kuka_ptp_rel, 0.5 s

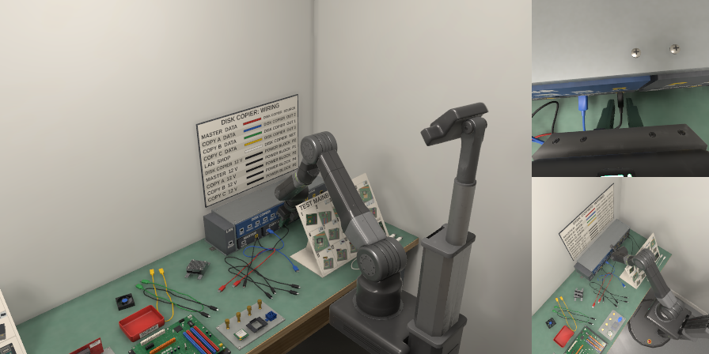R joints 9 57 75 11 23 -18, 700 -154 48, 43 0 -90, 0 -100 0, 20. Torso joints 536. Base. Camera -664 1061 1189, 69 -57 -44, -65 -76 -4

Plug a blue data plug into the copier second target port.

PTP_REL {A1 2.42, A2 -7.01, A3 4.80, A4 14.29, A5 5.91, A6 -29.36}
GRIP(25.8)
